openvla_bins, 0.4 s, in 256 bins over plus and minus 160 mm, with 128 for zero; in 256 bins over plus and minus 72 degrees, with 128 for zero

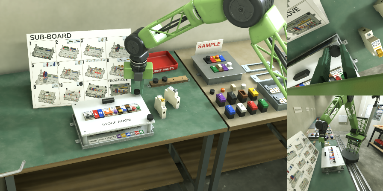R -28 -9 1782, -5 79 62, 100 1 7, 23. Base. Camera 1165, 5 -79 -61

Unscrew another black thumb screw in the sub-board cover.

128 128 128 131 79 90 23 128 128 128
